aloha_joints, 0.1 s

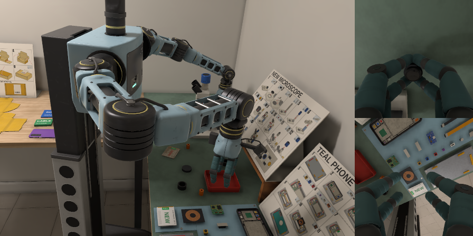R joints 94 61 -97 114 -90 86 -22, 433 -237 1023, -1 0 -100, -25 -97 0, 38, tips 19 -27 131, 19 27 131, -19 27 131, -19 -27 131. L joints 55 65 -77 50 -89 66 -1, 452 580 840, 0 0 -100, 96 26 0, 0, tips 20 4 130, 19 -7 130, -19 -9 130, -19 6 130. Torso joints 770. Base. Camera 360 -912 1530, -9 89 -46, 99 14 7
[0.963, 1.128, -1.338, 0.870, -1.556, 1.160, -0.025, 0.00, 0.020, 0.004, 0.130, 0.019, -0.007, 0.130, -0.019, -0.009, 0.130, -0.019, 0.006, 0.130, 1.633, 1.070, -1.686, 1.997, -1.564, 1.506, -0.391, 0.34, 0.019, -0.027, 0.131, 0.019, 0.027, 0.131, -0.019, 0.027, 0.131, -0.019, -0.027, 0.131, 0.770, 0.000, 0.000, 0.000]

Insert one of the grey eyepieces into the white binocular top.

[0.964, 1.129, -1.338, 0.871, -1.556, 1.160, -0.025, 0.00, 0.019, -0.001, 0.128, 0.019, 0.004, 0.125, -0.019, 0.000, 0.126, -0.019, -0.004, 0.126, 1.633, 1.070, -1.686, 1.996, -1.564, 1.506, -0.391, 0.34, 0.019, -0.027, 0.131, 0.019, 0.027, 0.131, -0.019, 0.027, 0.131, -0.019, -0.027, 0.131, 0.770, 0.000, 0.000, 0.000]
